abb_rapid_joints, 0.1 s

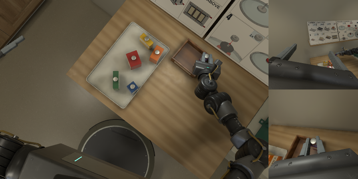R joints 53 35 -90 82 2 -42 -95, 688 -230 935, 81 9 -58, 11 -99 -1, 20. L joints -19 59 65 139 -53 8 -99, 420 416 1384, 86 -50 -7, -50 -83 -26, 110. Torso joints 905. Camera 285 -33 2123, 12 5 -99, 37 -93 0
T_ROB_R: MoveAbsJ [52.9,35.5,-89.6,82.4,1.6,-41.6,-94.8], vmax, fine, tool0;
T_ROB_R: g_MoveTo 20.2;
T_ROB_L: MoveAbsJ [-18.8,58.7,64.6,138.6,-53.1,8.0,-98.5], vmax, fine, tool0;
T_ROB_L: g_MoveTo 110.0;
Set_torso [904.9];

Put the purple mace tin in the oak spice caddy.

T_ROB_R: MoveAbsJ [52.3,34.9,-90.1,80.7,2.9,-40.5,-95.4], vmax, fine, tool0;
T_ROB_R: g_MoveTo 0.3;
T_ROB_L: MoveAbsJ [-18.7,58.8,64.5,138.6,-53.0,8.0,-98.6], vmax, fine, tool0;
